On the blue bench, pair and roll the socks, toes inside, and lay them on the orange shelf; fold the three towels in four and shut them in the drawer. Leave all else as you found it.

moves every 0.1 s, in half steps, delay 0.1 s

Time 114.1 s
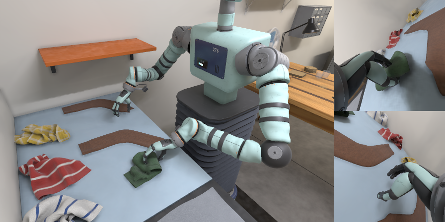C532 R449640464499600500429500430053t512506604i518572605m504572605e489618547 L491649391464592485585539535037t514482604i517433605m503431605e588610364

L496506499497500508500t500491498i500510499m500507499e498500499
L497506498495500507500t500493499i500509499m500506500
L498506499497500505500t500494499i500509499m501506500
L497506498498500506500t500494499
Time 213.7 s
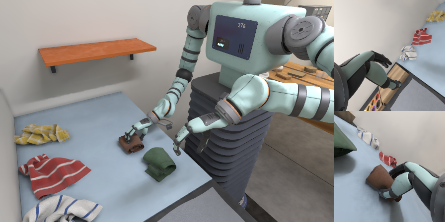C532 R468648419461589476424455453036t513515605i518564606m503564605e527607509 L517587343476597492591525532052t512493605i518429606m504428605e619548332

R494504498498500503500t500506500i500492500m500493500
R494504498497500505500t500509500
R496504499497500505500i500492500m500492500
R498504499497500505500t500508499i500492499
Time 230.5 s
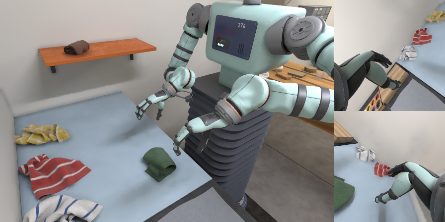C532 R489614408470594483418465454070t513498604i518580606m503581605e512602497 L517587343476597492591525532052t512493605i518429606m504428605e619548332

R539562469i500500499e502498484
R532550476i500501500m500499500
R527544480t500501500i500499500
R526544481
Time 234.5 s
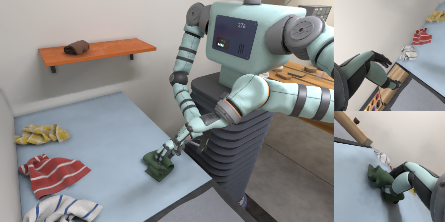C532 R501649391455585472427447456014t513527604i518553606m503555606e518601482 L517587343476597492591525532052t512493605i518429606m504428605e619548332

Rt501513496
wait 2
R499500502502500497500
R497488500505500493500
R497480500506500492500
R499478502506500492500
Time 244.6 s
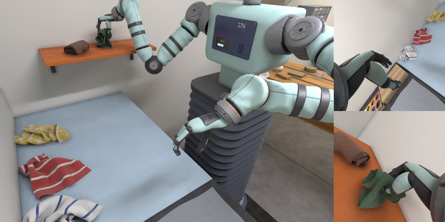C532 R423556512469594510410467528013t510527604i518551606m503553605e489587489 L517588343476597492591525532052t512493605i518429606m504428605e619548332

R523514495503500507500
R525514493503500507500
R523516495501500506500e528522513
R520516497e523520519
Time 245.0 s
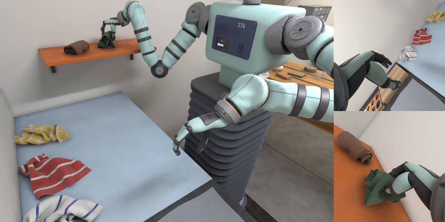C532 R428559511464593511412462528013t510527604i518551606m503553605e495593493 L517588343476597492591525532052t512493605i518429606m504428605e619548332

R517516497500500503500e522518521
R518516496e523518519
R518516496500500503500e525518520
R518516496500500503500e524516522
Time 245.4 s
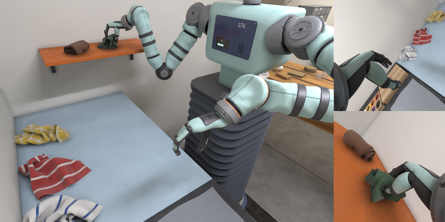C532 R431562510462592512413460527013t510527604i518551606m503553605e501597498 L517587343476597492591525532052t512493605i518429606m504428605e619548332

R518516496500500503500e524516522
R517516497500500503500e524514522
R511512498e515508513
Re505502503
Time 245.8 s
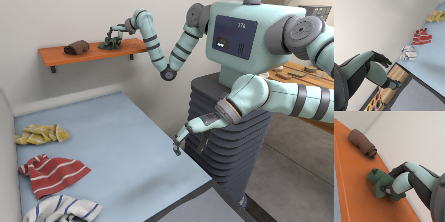C532 R434565509460591513413458527013t510527604i518551606m503554605e506600502 L517587343476597492591525532052t512493605i518429606m504428605e619548332

hold
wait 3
R500504503
R503500502
R506498502e494498505
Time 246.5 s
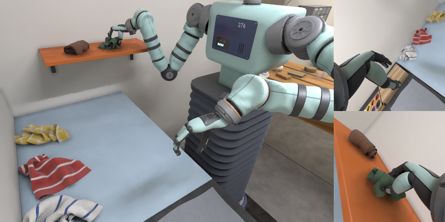C532 R435564509460591512413458527013t510527604i518551606m503554605e506600502 L517587343476597492591525532052t512493605i518429606m504428605e619548332

R508496503e492498511
R508494503e491496506
R506494502e491496499
R503496500e493498495
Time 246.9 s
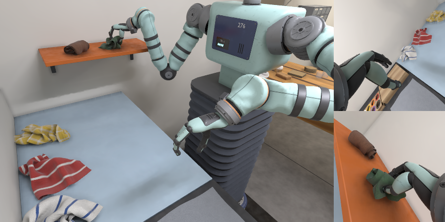C532 R436563509460591512413458527013t510527604i518551606m503553605e504599504 L517587343476597492591525532052t512493605i518429606m504428605e619548332

R503498500t504510498i499493498m500496499e495498494
R503498500t503503499i499499499m500499499e496498492
R503498500t503495500i500506500m500504500e496498492
R503498500t503498500i500503500m500501500e495498494
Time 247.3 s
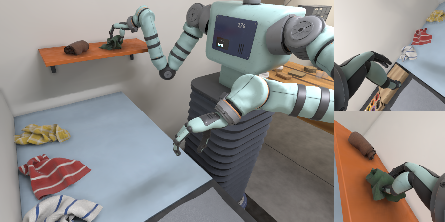C532 R437562508460591512413458527015t510525604i518552606m503554605e504599503 L517587343476597492591525532052t512493605i518429606m504428605e619548332

R503498500t503493500i500508499m500506500e495498494
R503498500t502497500i500504499m500503500e496498492
R503498500t502491500i500510499m500509500e496498492
R503498500t501496500i500502500m500503500e496498495
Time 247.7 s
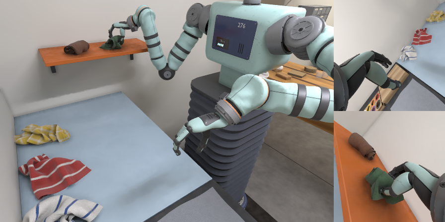C532 R437561508460591512413458527028t513519604i518560605m503559605e503599502 L517587343476597492591525532052t512493605i518429606m504428605e619548332

R504498501t499494500i500505501m500506500e495498494
R504498501502500501500t499498500i500501501m500502500e495498494
R503498500t499494500i500507500m500507500e496498492
R503496500t499499500i500502500m500502500e494496491
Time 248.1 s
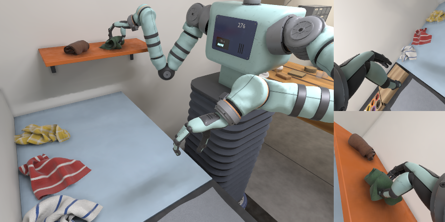C532 R438560508460591513413458527039t513513604i518565606m503565605e502598501 L517588343476597492591525532052t512493605i518429606m504428605e619549332

R503486500t500494500i500506500m500506500e483488483
R500476500498500499500t500498500i500502500m500501500e471480475
R499472502t500493500i500506500m500506500e467476471
R500472503t500498500i500502500m500502500
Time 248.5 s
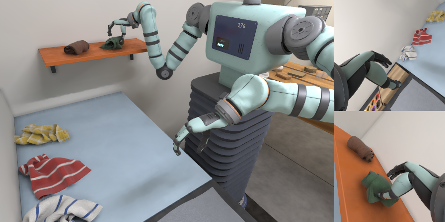C532 R438556508460591512413458527048t513509605i518570606m503570605e497595496 L517587343476597492591525532052t512493605i518429606m504428605e619548332

R502474501t500496500i500504500m500504500
R501474496
R499482467500496497500t500497500i500503500m500503500
R499492440500492497500t500497500i500502500m500503500
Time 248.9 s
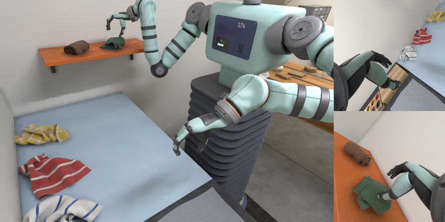C532 R437550506460591512413459527056t513505605i518574606m503574605e492590488 L517587343476597492591525532052t512493605i518429606m504428605e619548332

R498494427500490497500t500497500i500502500
R499496423500488497500t500497500i500503500m500503500e501488461
R500496424500488497500e502490467
R500496428498488499500t500498500i500502500m500502500
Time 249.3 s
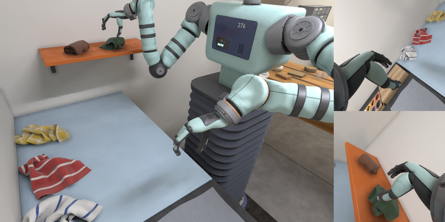C532 R437548489462592509410461520063t513502605i518577606m503577605e493587480 L517588343476597492591525532052t512493605i518429606m504428605e619549332

R498496427498488499500
R499498426500488497500t500501500i500499500m500499500
R505508425498484499500t500504500
R510520424499480502500t500501500i500500499m500498500
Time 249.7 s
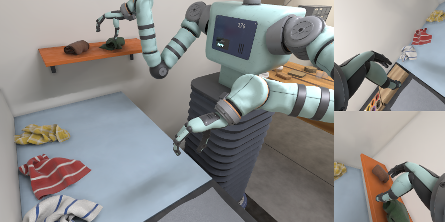C532 R437548472463593505408462511064t513501605i518578606m503578605e495586473 L517587343476597492591525532052t512493605i518429606m504428605e619548332

R512526425498480503500t500502500i499500500m500499500e521518505
R512528428498480503500t500506500i500496500m500497500e516518512
R512528428499480502500t500501500i500499500m500499500e516514509
R512526425499480502500t500505500i500496500m500498500e511510508
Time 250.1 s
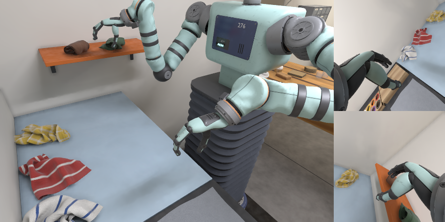C532 R439553455461592499408461497058t513505605i518575606m503575605e499590475 L517588343476597492591525532052t512493605i518429606m504428605e619548332

R513526423498478503500t500499500i500499500m500498500e502508514
R512528425498478503500t500503500i500498500m500499500e489506526
R512526425498480503500t500507500i500495500m500497500e474498533
R510528428499480502500t500500499i500500499m500499500e467490536
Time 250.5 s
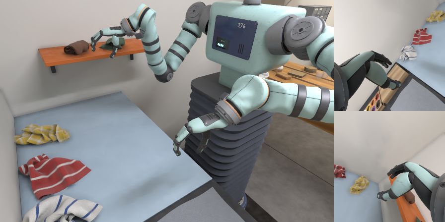C532 R442558437459591493411458484054t513507605i518573605m503574605e497591480 L517588343476597492591525532052t512493605i518429606m504428605e619549332

R502544445500480500500t500504500i500497500m500497500e474496543
R496558460498480499500t500498500i500499500
R494564467497480500500
R493564468497480500500t500499500i500499500m500498500
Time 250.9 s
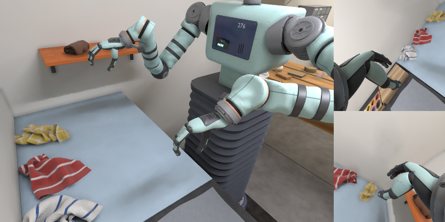C532 R442569424460591487414458471049t513510605i518570605m503571606e493591489 L517588343476597492591525532052t512493605i518429606m504428605e619549332

R493564468498480499500i500499500
R493564468498480499500t500501500i500498500m500498500
R492564467498482499500t500504500i500497500e487494532
R492564467500482500500t500502500i500498500m500498500
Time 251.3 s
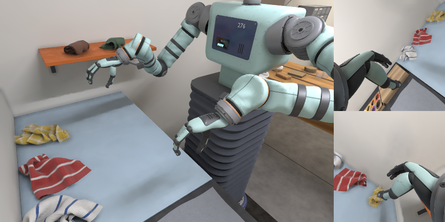C532 R440583416462591481419458459047t513509605i518569605m503569606e491591497 L517587343476597492591525532052t512493605i518429606m504428605e619548332

R493564468500482500500t500504500i500498500
R494560471497482500500t499500500i500499500
R494536484497488500500t500499500i500501500
Rt500499500i500501500
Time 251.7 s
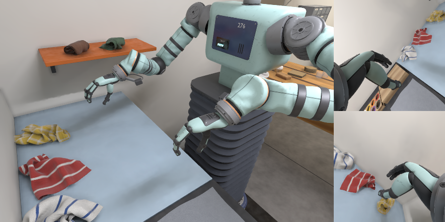C532 R439596408465591477425458449043t513512605i518567605m503568606e490590499 L517588343476597492591525532052t512493605i518429606m504428605e619549332

hold
R500500503500500500500
E498499
E481491
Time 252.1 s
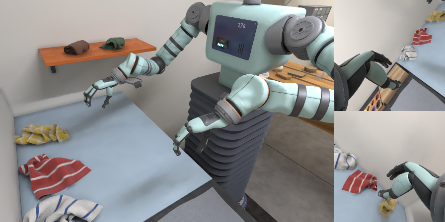C532 R439596408465591476425458449044t513511605i518568605m503568606e490590499 L517588343476597492591525532052t512493605i518429606m504428605e619548332

R502502501 E452477
E419461
E397450
E392448
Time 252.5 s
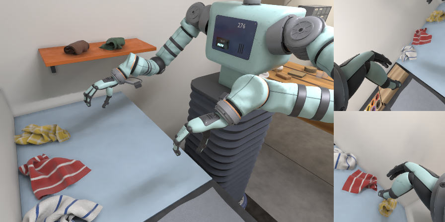C532 R439596408465591476425458449044t513511605i518568605m503568606e490590499 L517588343476597492591525532052t512493605i518429606m504428605e619548332

E407455
E438470
hold
hold
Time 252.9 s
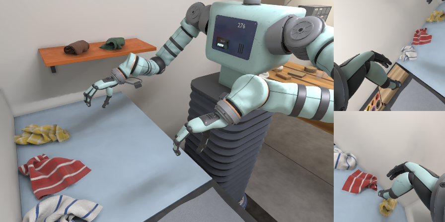C532 R439596408465591476425458449044t513511605i518568605m503568606e490590499 L517588343476597492591525532052t512493605i518429606m504428605e619548332

hold
hold
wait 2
E501500
E514504
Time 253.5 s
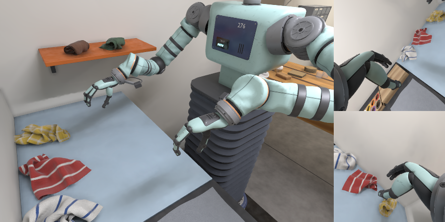C532 R439596408465591476425458449044t513511605i518568605m503568606e490590499 L517588343476597492591525532052t512493605i518429606m504428605e619548332

E541512
E574521
E598528
E606531
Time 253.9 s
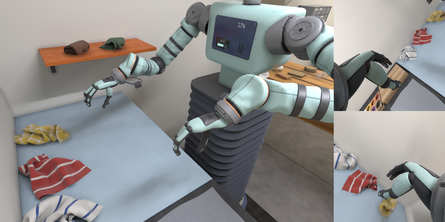C532 R439596408465591476425458449044t513511605i518568605m503568606e490590499 L517588343476597492591525532052t512493605i518429606m504428605e619548332

E595527
E565519
hold
hold
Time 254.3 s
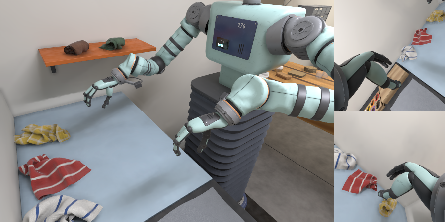C532 R439596408465591476425458449044t513511605i518568605m503568606e490590499 L517588343476597492591525532052t512493605i518429606m504428605e619548332

hold
hold
hold
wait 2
R502506501e505510496 L501506503e501512503
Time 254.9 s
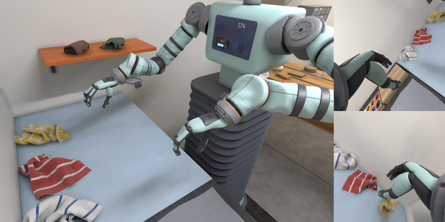C532 R439596408465591476425458449044t513511605i518568605m503568606e490590499 L517588343476597492591525532052t512493605i518429606m504428605e619548332

R502518501e518532488 L501518503e501530503
R502534501e526554479 L502534501e500542500
R500546500e529566479 L502546501e500550500
R499554502500500500500e529568479 L500552500500500500500e500556500
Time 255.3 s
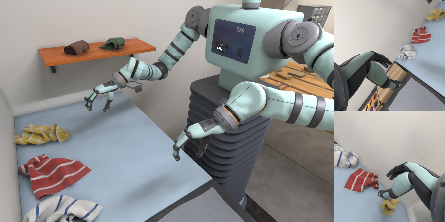C532 R439603408465591476425458448044t513511605i518568605m503568606e495600496 L517595343476597492591525532052t512493605i518429606m504428605e619558332

R499550502e525562481 L500550500e498554499
R502542501500500500500e517556482 L501544503e499546497
R502542501e516554484 L501542503e498544496
R502542501e515554486 L502542501e498544496
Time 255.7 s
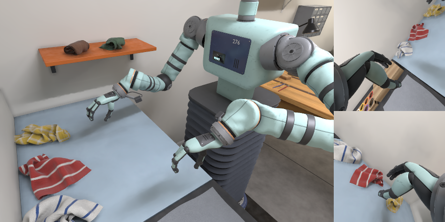C532 R439614408466591476425459448044t513511605i518568605m503568606e500614492 L516605343476597492591525533052t512493605i518429606m504428605e619569332

R502538501e513552485 L502538501e499542494
R502540501e514552483 L502540501e499542494
R501540503e515552481 L502540501e498542496
R501540503e518552481 L501538503e498542496
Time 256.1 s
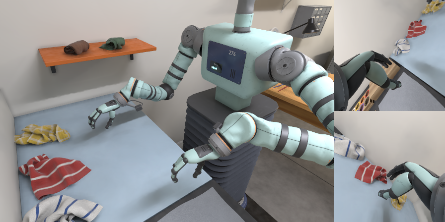C532 R439623408466591476425459448044t513511605i518568605m503568606e503625489 L517614343476597492591525533052t512493605i518429606m504428605e619579331

R501536503e520552478 L501538503e498540496
R502528501e519550472 L502528501e497534493
R502514501e518540471 L502514504e497524493
R502502501e515518479
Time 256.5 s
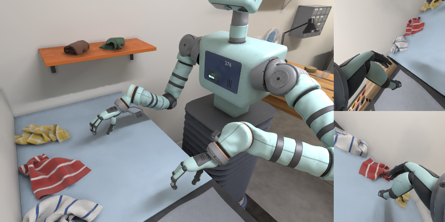C532 R438629408466591476425458448044t513511605i518568605m503568606e507636483 L517620343476597492591525533052t512493605i518429606m504428605e619587330

hold
hold
hold
hold
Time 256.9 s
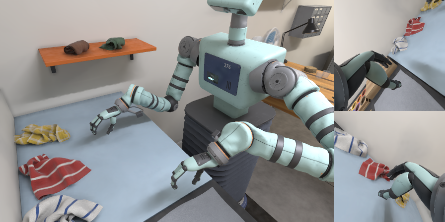C532 R439628408466591476425458448044t513511605i518568605m503568606e508636482 L517620343476597492591525532052t512493605i518429606m504428605e619587330

R486518474505508489500t500502500i500499500m500499500e474484475
R471530446512516479500t500506500i500496500m500497500e447464449 L502502501
R467532439513518477500t500501500i500499500m500499500e439452441
R467530439514518476500t500504500i500497500m500498500e439446441
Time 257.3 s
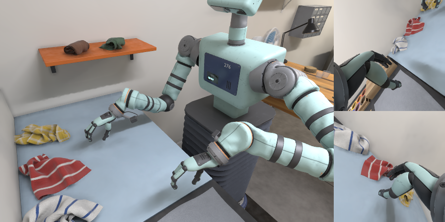C532 R433634397477597487415474454039t513514605i518566605m503566606e499630474 L517620343476597492591525533052t512493605i518429606m504428605e619587330

R468530437513518475500t500501500i500498500m500497500e438436438
R469530440511518476500t500503500m500498500e443428439
R474532453508516481500t500507499i500496499m500497499e456434451
R479534466505514486500t500501500i500499500m500499500e473446457
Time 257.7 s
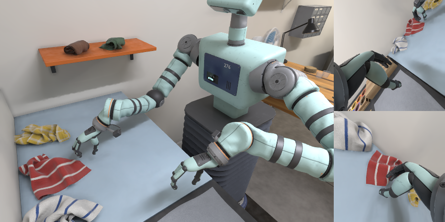C532 R428640386491600497407491463034t513517605i518563605m503564605e488615461 L517620343476597492591525533052t512493605i518429606m504428605e619587330

R482534470502514489500t500499500m500499500
R485532473501514491500
R492526483501508496500
R498520496
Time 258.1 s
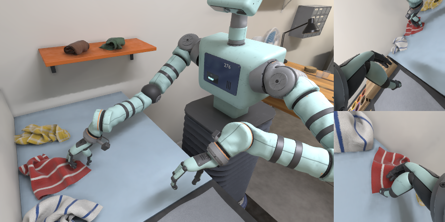C532 R425647381498600500404498472034t513517604i518563605m503563605e485606452 L517620343476597492591525533052t512493605i518429606m504428605e619587330

R501516503
R501516503
R501518503
R501516503
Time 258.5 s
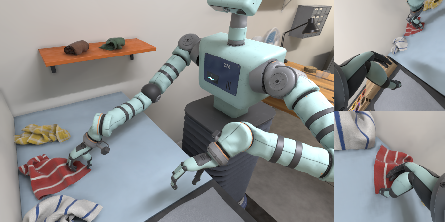C532 R424651381498600500404497472034t513517604i518563605m503563605e486606452 L517620343476597492591525533052t512493605i518429606m504428605e619587330

R501510503
R501508503
hold
Rt500501500i500497500m500498500
Rt501503500i500498500
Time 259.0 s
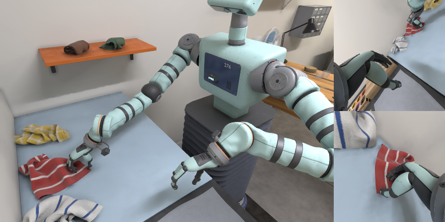C532 R424651380498600499404498472033t512517604i518562605m503562605e486606452 L517620343476597492591525533052t512493605i518429606m504428605e619587330

R501508503500500500500t501508499i500495499m500497499
Rt501512498i500494499m500496499
Rt501511498i500494499
Rt501508498i500496499m500497499
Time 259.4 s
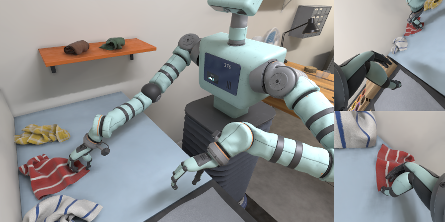C532 R425651380498600499404498472019t513526603i518556604m503558604e486606452 L517620343476597492591525533052t512493605i518429606m504428605e619587330

Rt501505499i500496499m500497499
Rt500502500i500498500m500498500
Ri500498500m500498500
Rt500502500i500498500m500498500
Rt500503500i500497500m500498500
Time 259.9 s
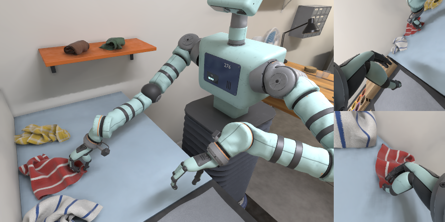C532 R424651380498600499404498472011t514530602i517553604m504555604e486606452 L517620343476597492591525533052t512493605i518429606m504428605e619587330

Rm500498500
Rt500502500i500498500m500498500
Rt500502499i500498499m500497500
Rt500502499i500498499
Rt500502500i500498500
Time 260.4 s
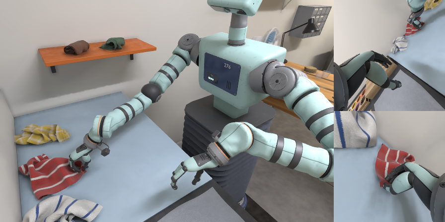C532 R424651380498600499404498472005t514533602i517550603m504552604e486606452 L517620343476597492591525533052t512493605i518429606m504428605e619587330

hold
hold
Rt500502500i500498500m500498500
hold
Rt500502499
Rt500503499i500497499m500498500
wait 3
R504494505
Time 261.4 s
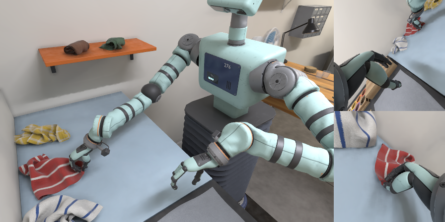C532 R424651380498600499404497472000t514535602i518548604m504549604e486606452 L517620343476597492591525533052t512493605i518429606m504428605e619587330

R507484507
R506478509
R508478513
R519486525499494502500
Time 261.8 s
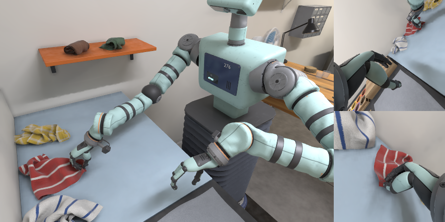C532 R426648382498600499404498472000t514535602i518548604m504549604e486609454 L517620343476597492591525533052t512493605i518429606m504428605e619587330

R529496539498486503500e506552555
R533500547498484503500e498550567
R536502547498484503500e497540568
R534502545498482503500e497532568
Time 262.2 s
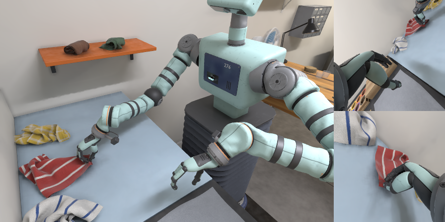C532 R432646390495600497407495463000t514535602i518548604m504549604e487620468 L517620343476597492591525532052t512493605i518429606m504428605e619587330

R534502545498482503500e502530564
R536502547499484502500e508530559
R536502547499484502500
R534502545498482503500
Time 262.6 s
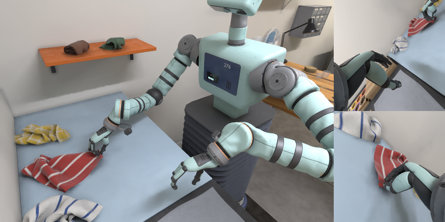C532 R439646400493600495413491451000t514535602i518548604m504549604e489626482 L517620343476597492591525532052t512493605i518429606m504428605e619587330

R534502545498482503500
R534502545498484503500
R534500545498484503500
R534500545499484502500
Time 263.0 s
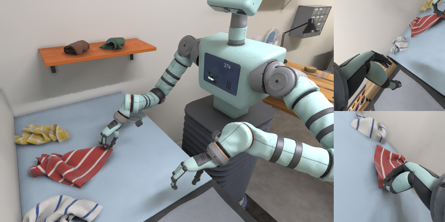C532 R447646409490599492421487440000t514535602i518548604m504549604e492631495 L517620343476597492591525532052t512493605i518429606m504428605e619587330

R533502544499484502500
R533502544498484503500
R534502545498484503500
R534502545498484503500e508494566
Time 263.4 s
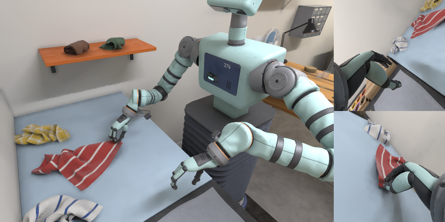C532 R454645419489599489429484431000t514535602i518548604m504549604e496632509 L517620343476597492591525532052t512493605i518429606m504428605e619587330

R532500541498484503500
R521502526
hold
hold
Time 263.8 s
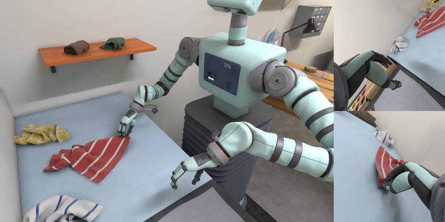C532 R460645426488598487436482425000t514535602i518548604m504549604e497631517 L517620343476597492591525532052t512493605i518429606m504428605e619587330

hold
hold
R512500511500498500500 L481506514498514499500t500499500
R522500520500496500500 L461512524499530497500t501495500i499503500m500502500
